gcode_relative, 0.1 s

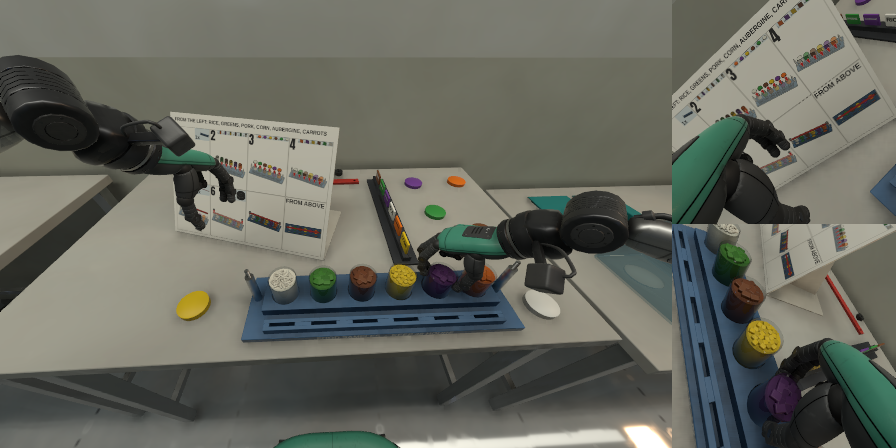R 390 -217 72, -1 2 -100, 70 71 0, 46, tips 15 16 124, 24 77 126, 6 76 125, -11 43 56, -22 42 51. L 476 203 181, -1 0 -100, -97 26 1, 64, tips 15 -7 125, 24 -86 126, 6 -86 126, -10 -40 66, -22 -39 59. Base. Head -2 34. Camera 151 -3 435, 73 -3 -68, -4 -100 1

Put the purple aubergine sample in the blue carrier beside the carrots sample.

T1 G91 G1 X0.1 Y0.0 Z1.0 A0.0 B0.0 C0.0 S47.2
T1 M100 (thumb) -0.1 -1.4 0.1
T1 M100 (index) 0.0 1.8 0.0
T1 M100 (middle) 0.0 1.3 0.1
T2 G91 G1 X-10.0 Y9.9 Z13.0
